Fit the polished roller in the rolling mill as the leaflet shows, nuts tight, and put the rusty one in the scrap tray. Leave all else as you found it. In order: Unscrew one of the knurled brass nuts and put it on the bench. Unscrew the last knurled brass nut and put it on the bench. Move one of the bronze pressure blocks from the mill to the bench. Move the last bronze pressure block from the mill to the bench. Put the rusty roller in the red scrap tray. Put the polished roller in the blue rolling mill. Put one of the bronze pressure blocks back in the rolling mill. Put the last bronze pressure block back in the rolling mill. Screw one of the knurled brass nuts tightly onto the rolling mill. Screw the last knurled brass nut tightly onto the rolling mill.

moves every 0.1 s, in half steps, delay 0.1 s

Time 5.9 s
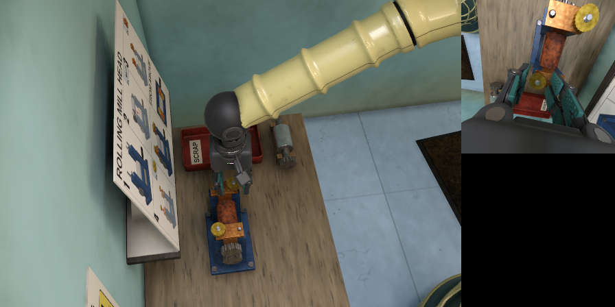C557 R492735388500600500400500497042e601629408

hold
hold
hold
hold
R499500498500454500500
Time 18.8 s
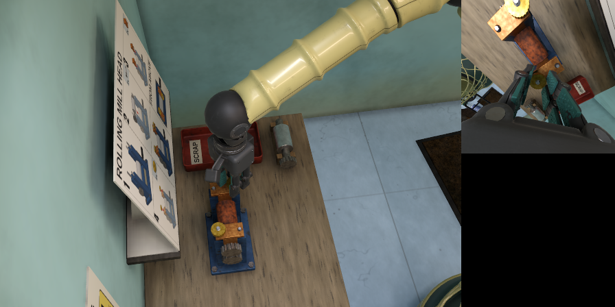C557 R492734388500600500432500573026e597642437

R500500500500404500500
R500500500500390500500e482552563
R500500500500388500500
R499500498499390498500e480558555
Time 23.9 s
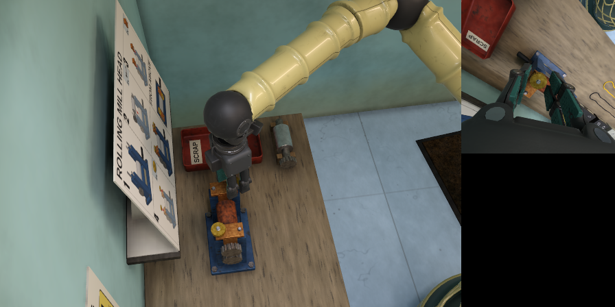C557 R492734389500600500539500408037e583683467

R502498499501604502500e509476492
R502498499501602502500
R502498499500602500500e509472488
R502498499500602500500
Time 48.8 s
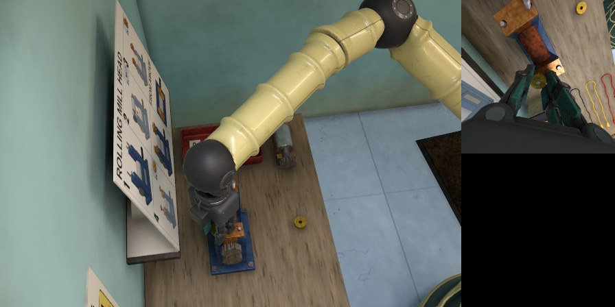C557 R484734361500600499583499444025e570676446

R502500499498396501500
R502500499500396500500e491526509
R502500499500396500500
R502500499498396501500
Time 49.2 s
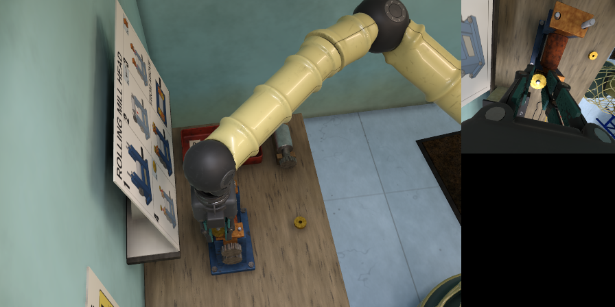C557 R484734361500600499598500519025e568681448

R502500499498396501500e492522507
R502500499500396500500
R502500499498396501500e492522507
R502500499498396501500
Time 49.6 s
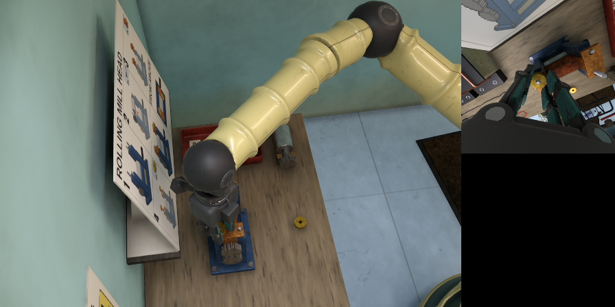C557 R484734361501600499555500584025e567685449

R502500499498396501500
R502500499498396501500e494520506
R502500499498416501500
R502500499498458501500
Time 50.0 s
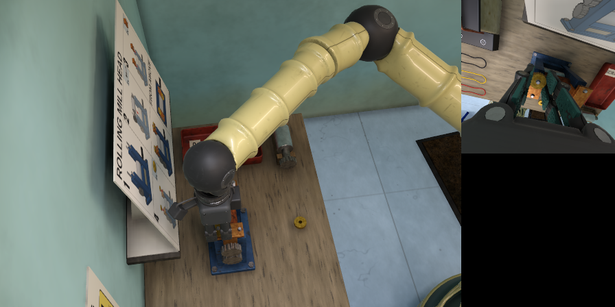C557 R484734362500600499479501598025e565689450

hold
hold
R502500499500504500515
R502500499500514500512
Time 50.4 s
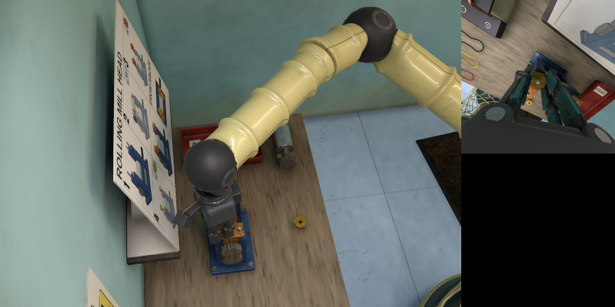C557 R484734362500600499461501592025e565690450

R502500499500548500500
R500498500500582500500e500492496
R500498500499598498500
R502498499499604498500
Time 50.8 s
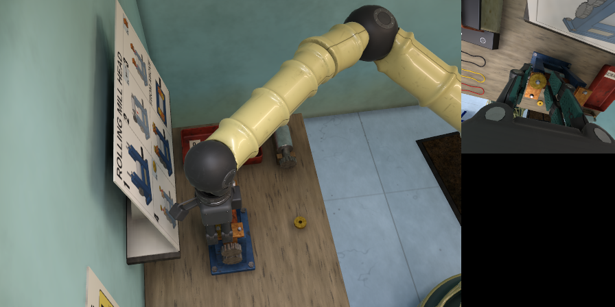C557 R484734362500600499495501600037e566689450

R502498499502604499500e506482494
R501498497502602499500
R499498498500602500500
R502498499500602500500e507482496
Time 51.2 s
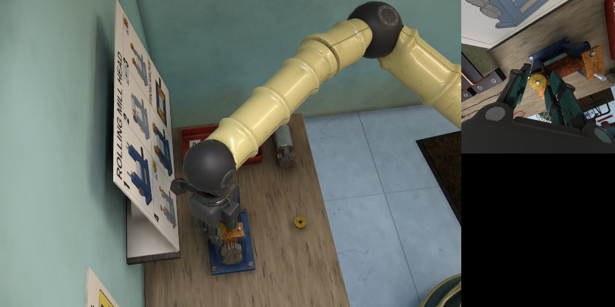C557 R484735362501600499567500574037e567685449

R502498499500602500500
R502500499502602499500e506482494
R502498499502602499500
R502498499500602500500
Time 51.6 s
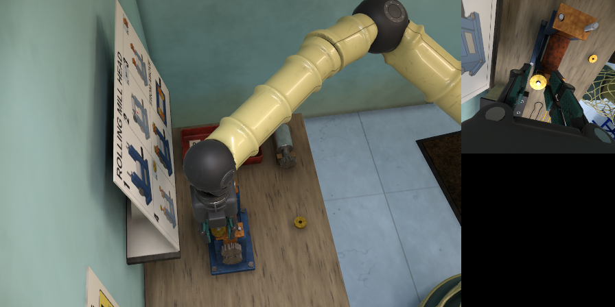C557 R484735362500600499600500505037e569681448

R502498499500602500500e509480492
R502498499500602500500
R500500500499604498500e509474488
R501498497500604500500e509474488
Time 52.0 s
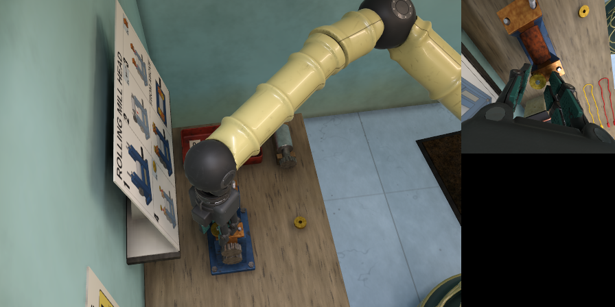C557 R484735362500600499574499433037e571675446

R502498499502602499500
R500498500502604499500e512470484
R501498497500606500500
R502500499500608500500e513468481
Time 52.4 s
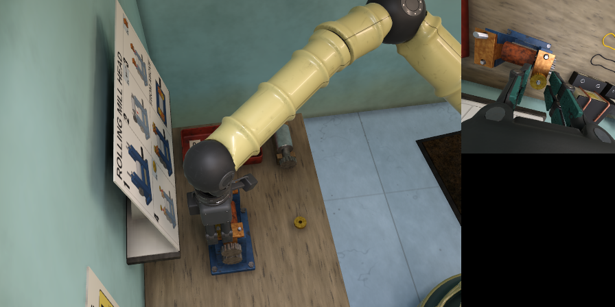C557 R484734362500600499504499400037e573669443

R502498499500608500500
R502498499499608498500e516464475
R502496499500606500500
R500498500502606499500e517462470
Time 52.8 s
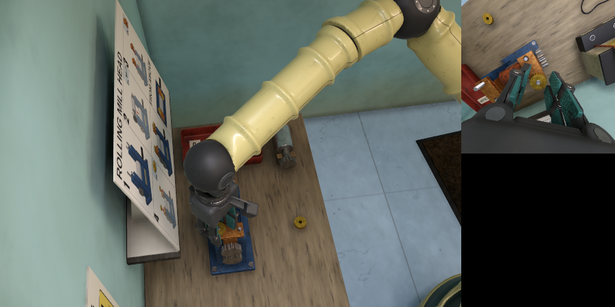C557 R484735361500600499429499429037e577661438

R502498499500608500500
R500500500500608500500e518460462
R500496500500594500479
R502498499500556500500
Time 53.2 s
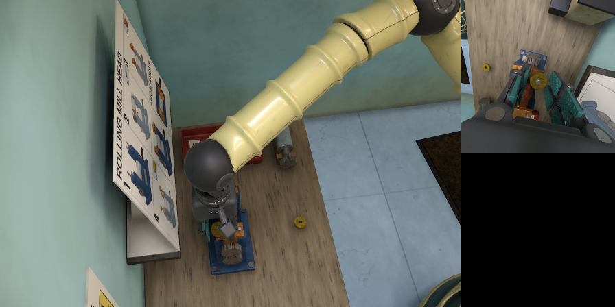C557 R484735362500600499400500503037e581652430

R502500499500508500500e499498498
R502500499500450500500e487524526
R502500499500408500500
R502500499500392500500e480546541
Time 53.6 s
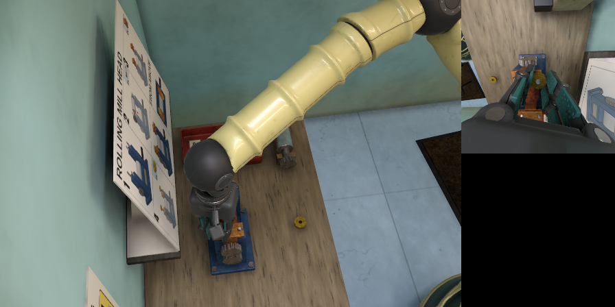C557 R484734361500600499401500512025e581651430

R502500499500388500500
R502500499498388501500e480546539
R502500499498390501500
R502500499498390501500e483544530
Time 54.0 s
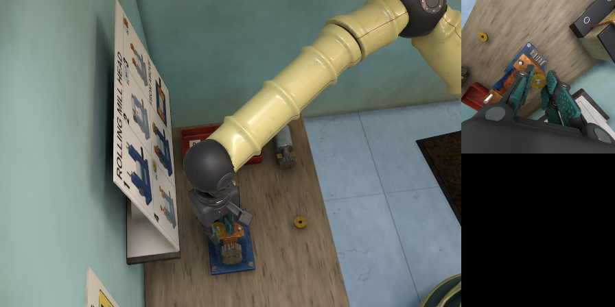C557 R484734361500600499424500435025e577660437

R502500499498390501500
R502500499498392501500e484540525
R502500499498394501500
R502500499498394501500e486534519
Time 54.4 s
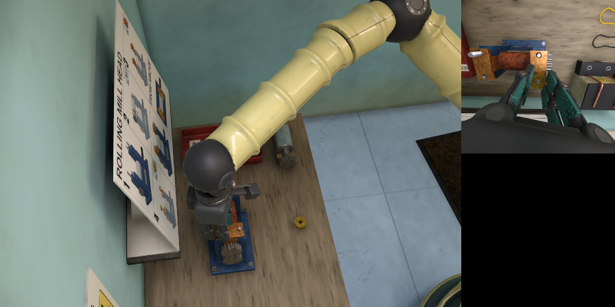C557 R484734361500600499496499400025e573668442

R502500499500394500500
R502500499500396500500e488532516
R502500499498396501500
R502500499498396501500
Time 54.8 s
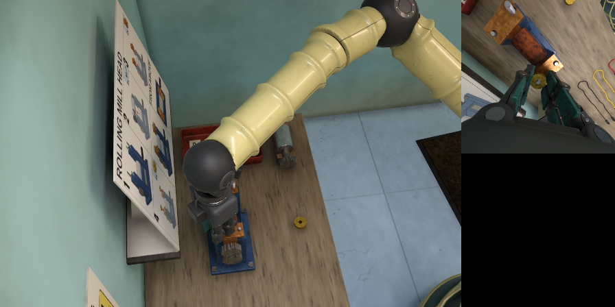C557 R484734361500600500569499427025e571675446

R502500499500396500500e490528510
R502500499500398500500
R502500499498396501500
R502500499498396501500e493524508
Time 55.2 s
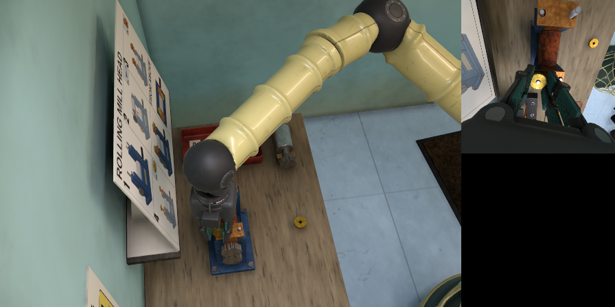C557 R484734361501600499600499498025e569680448

R502500499498396501500
R502500499498396501500e493522508
R502500499498396501500
R502500499498396501500e493522508
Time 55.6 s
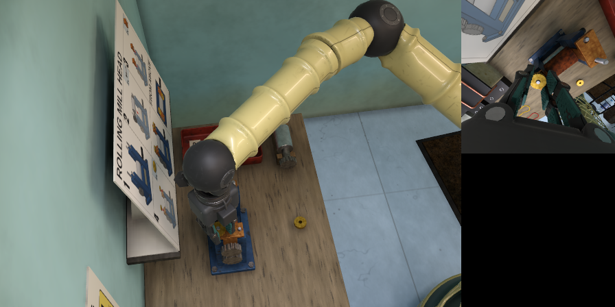C557 R484734361501600499572500570025e567685449

R502500499499396503500
R502500499498396501500
R502500499498398501500e494520506
R502500499498414501500
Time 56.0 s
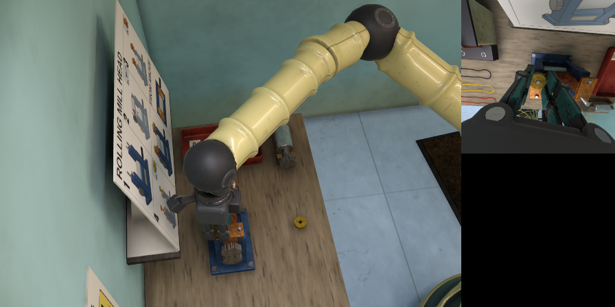C557 R484734361500600499500501600025e566688450

R502500499500452500500
R502500499500486500500
hold
hold
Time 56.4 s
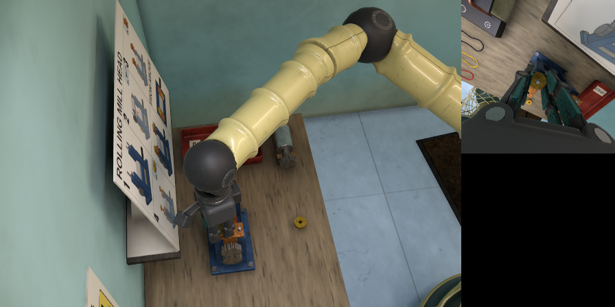C557 R484734362500600499461501592025e565690450

R502500499500504500514
R502500499500514500512
R500500500500548500500e500498500
R500498500500584500500
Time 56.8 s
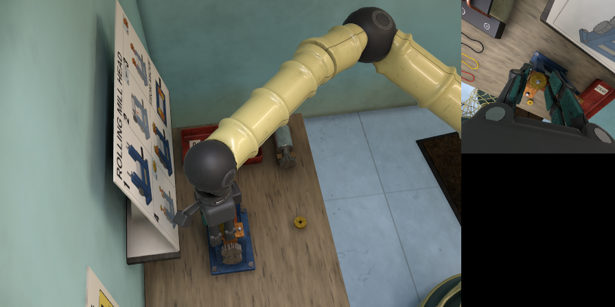C557 R484734362500600499465501594037e565690450

R502498499499600498500
R502498499500602500500e505486497
R501498497500602500500
R501500497500602500500
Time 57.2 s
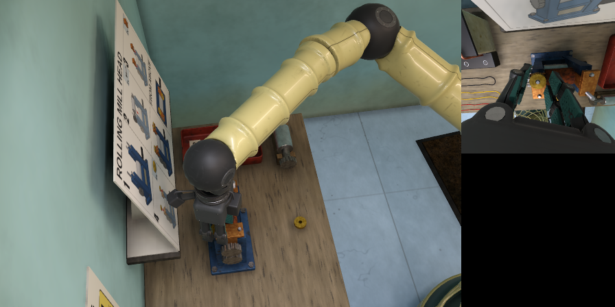C557 R484734362500600499534501594037e566687450

R502498499502602499500e506482494
R502496499502602499500
R500500500500602500500
R500498500500602500500e509482495
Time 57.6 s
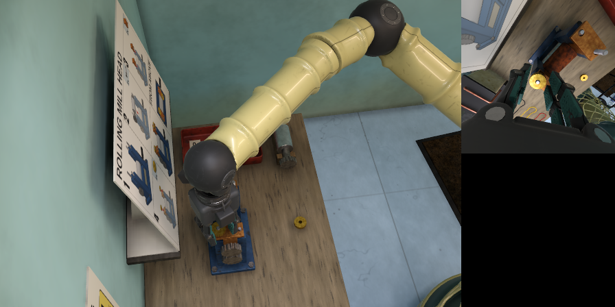C557 R484734361500600499590500543037e568683448

R502498499500604500500
R501498497500604500500e508480493
R502498499500602500500
R502498499499602498500
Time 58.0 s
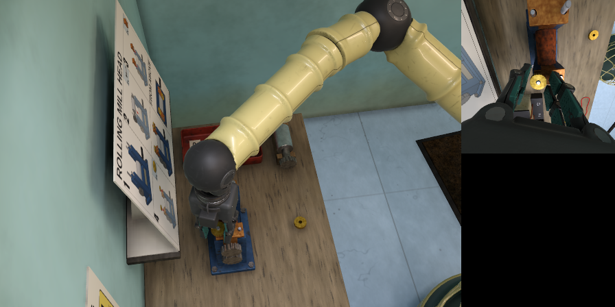C557 R484734361500600499594500466037e569678447

R502498499499602498500e508476489
R502498499502602499500
R500500500502602499500e511474487
R502498499500604500500
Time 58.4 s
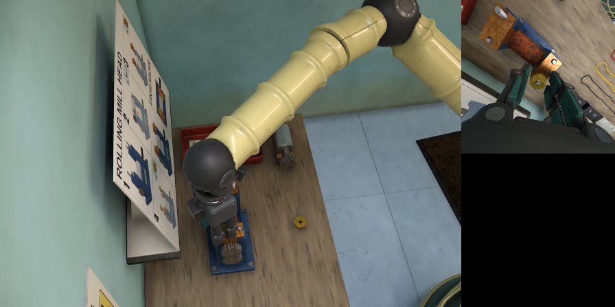C557 R484734362500600499543499410037e572672445

R502498499500608500500e512470484
R502498499502608499500
R499498498500608500500e513466479
R502498499500608500500
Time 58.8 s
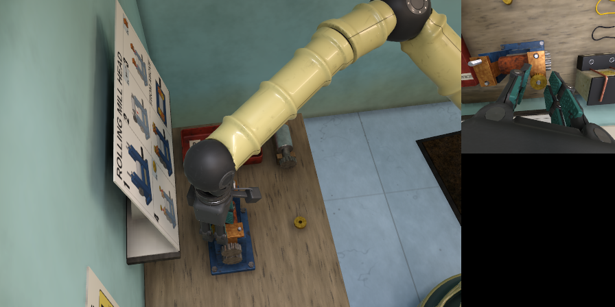C557 R484734362500600499464500407037e575665441

R503498501500606500500e516464475
R502498499500606500500
R499498498499608498500e515462466
R502498499499608498500e516462463
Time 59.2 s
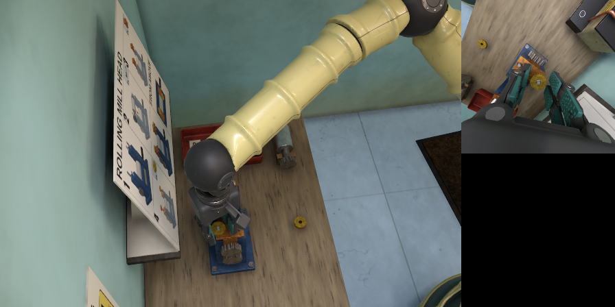C557 R484734362500600499407500463037e578657435

R502500499502594499479
R500498500502556499500e511478478
R500496500500508500500
R500500500500450500500
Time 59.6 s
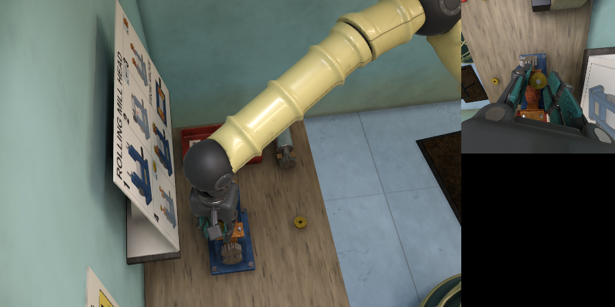C557 R484734361501600499404501527026e581650428

R502500499501408502500e484538537
R502500499499392503500
R502500499498390501500e481546540
R502500499498390501500
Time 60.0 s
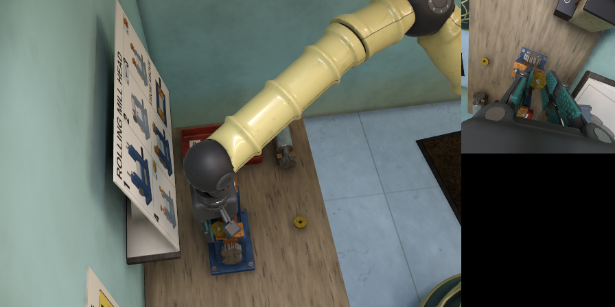C557 R484734361500600499404500472025e579656434

R502500499498388501500e482542533
R502500499500388500500
R502500499498390501500e484540525
R502500499498394501500
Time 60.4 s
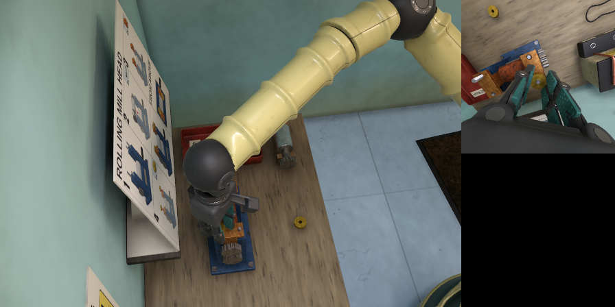C557 R484734361500600499457500410025e575665440

R502500499498396501500e487536521
R502500499498396501500
R502500499498396501500e486534517
R502500499500396500500
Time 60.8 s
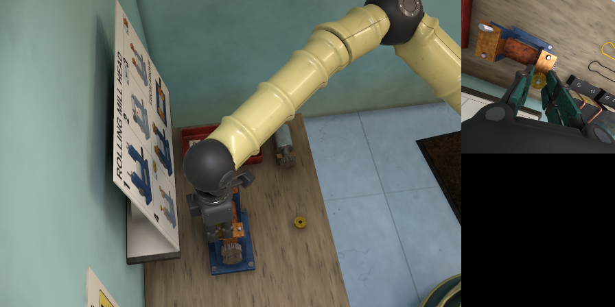C557 R484734361500600499535499406025e572672444

R502500499498396501500e489530513
R502500499498396501500
R502500499500396500500e490526510
R502500499500396500500
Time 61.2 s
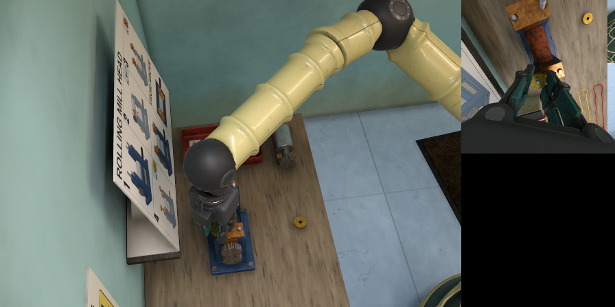C557 R484734361500600499591499459025e570678447

R502500499498396501500
R502500499498396501500e491526509
R502500499498396501500
R502500499498396501500
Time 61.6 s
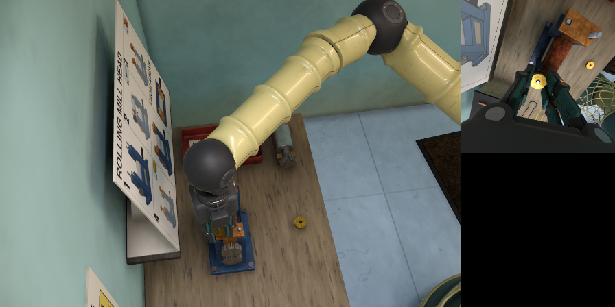C557 R484734361501600499593500537025e568683448

R502500499499396503500e492522507
R502500499499396503500
R502500499498396501500
R502500499498396501500e494520506
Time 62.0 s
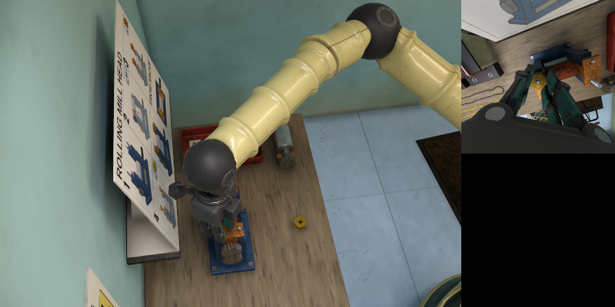C557 R484734361500600499539500592025e566687449

R502500499498398501500
R502500499498414501500
R502500499500452500500
hold
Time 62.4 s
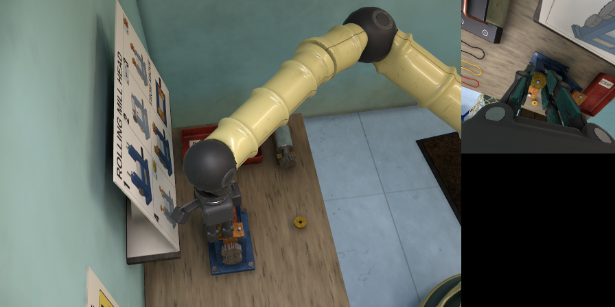C557 R484734362500600499467501594025e565690450

hold
R502500499500504500514
R502500499500514500512
R500500500500548500500e500500500
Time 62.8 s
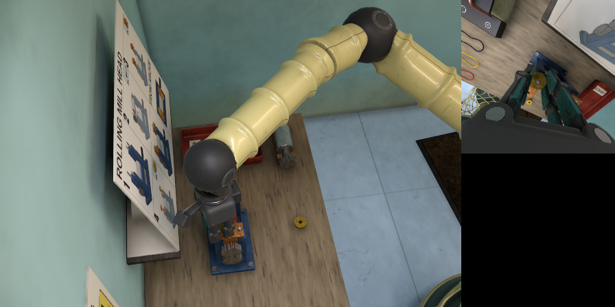C557 R484734362500600499462501592029e565690450

R500498500500584500500
R502498499499600498500
R502498499500602500500e505484497
R501498497500602500500
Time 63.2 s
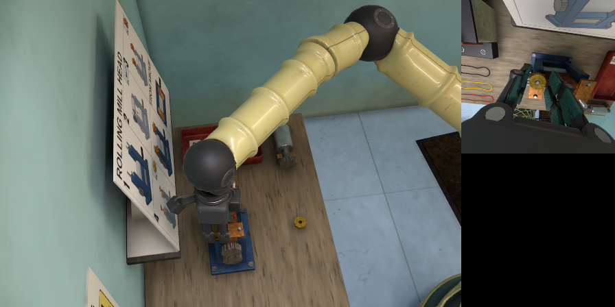C557 R484734362501600499515501599037e566688450

R501500497500602500500e504486495
R502498499502602499500
R502498499502602499500e506482494
R502498499500602500500
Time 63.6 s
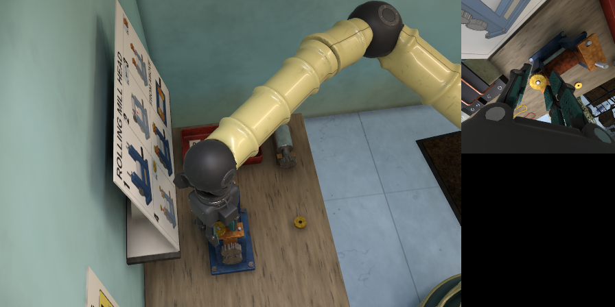C557 R484734362500600499580500560037e567684449

R500498500500602500500
R500498500500604500500e508480493
R501498497500602500500
R502500499499602498500e508480493
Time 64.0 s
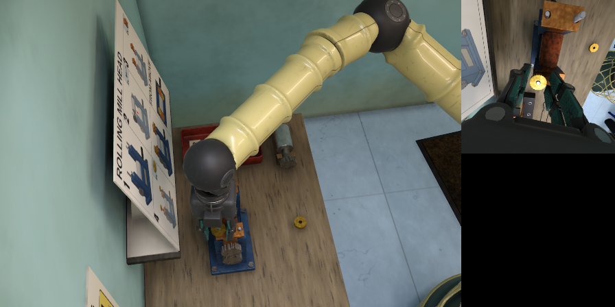C557 R484734362500600499599500485037e569680448

R502498499499602498500
R502498499500602500500e509478491
R502498499502602499500
R502498499502604499500e511474487
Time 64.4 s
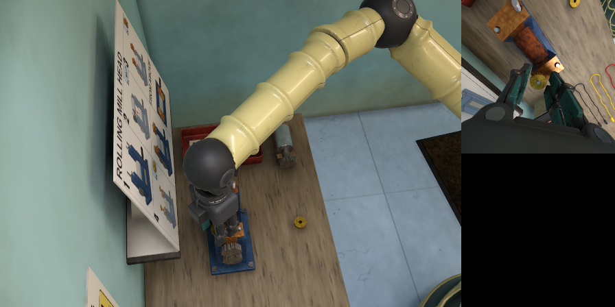C557 R484734362500600499560499420037e571675446

R500498500500606500500
R502498499500606500500e512470484
R502498499500608500500
R502498499499608498500e513464479
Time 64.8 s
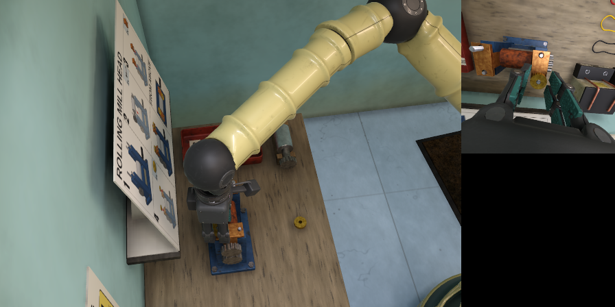C557 R484734362500600499484499401037e574669443

R502498499499606498500e512466477
R500498500502606499500e513464474
R500498500502608499500
R501498497500608500500e518460467
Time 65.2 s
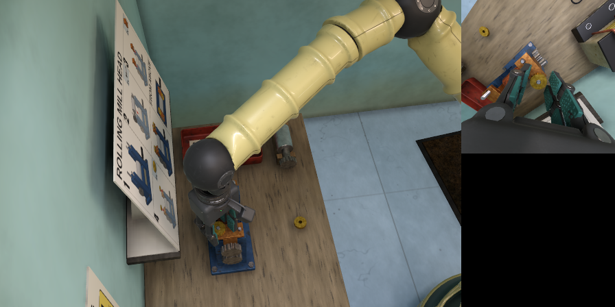C557 R484734362501600499417500444037e577661438

R502498499500608500500
R502498499500594500479e515464466
R501496497500556500500
R502498499500508500500
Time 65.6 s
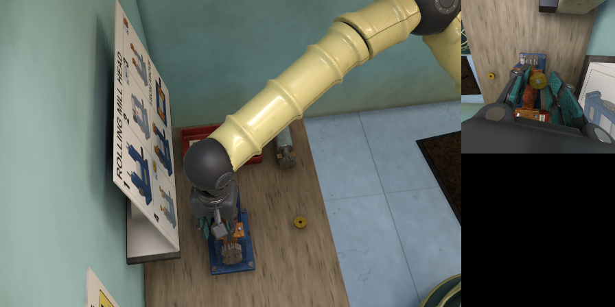C557 R484734361500600499402500520037e581652430

R503502501500450500500e489522522
R502502499500408500500
R502500499500392500500e480544539
R502500499500388500500
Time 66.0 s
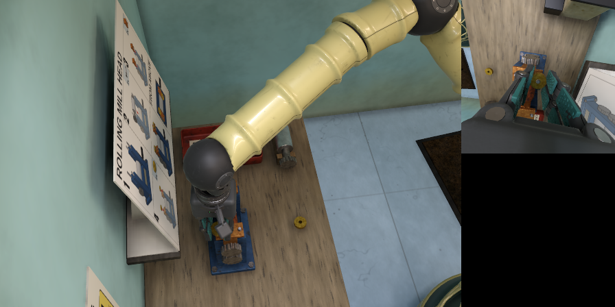C557 R484734361500600499400500492025e579654433

R502500499498388501500e481546536
R502500499498390501500
R502500499498390501500e483542528
R502500499498390501500
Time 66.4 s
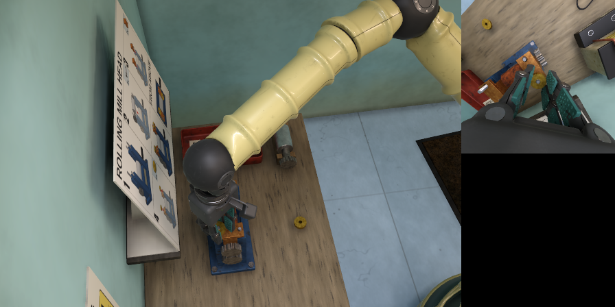C557 R484734361500600499439500421025e575663439

R502500499498390501500e485538522
R502500499498392501500
R502500499498394501500e487534519
R502500499498396501500
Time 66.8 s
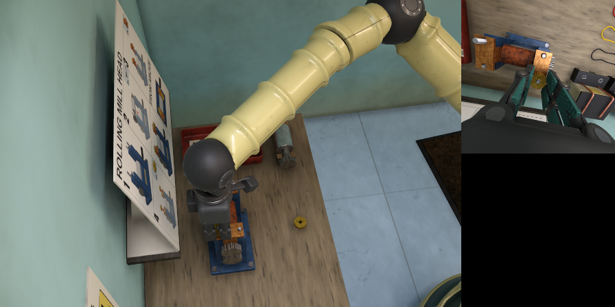C557 R484733361501600499516499401025e572671444

R502500499498396501500e488532516
R502500499498394501500
R502500499498394501500e491528512
R502500499500396500500
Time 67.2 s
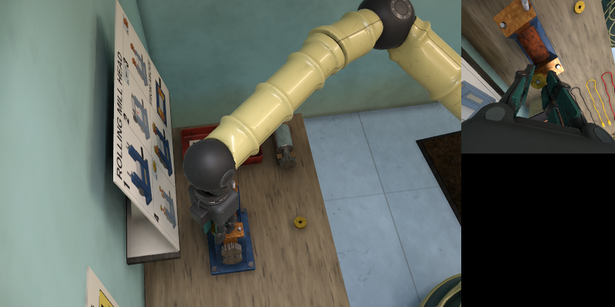C557 R484733361500600499581499442025e570677447

R502500499500396500500e491526509
R502498499498394501500
R502498499498396501500
R502498499498396501500e491524508
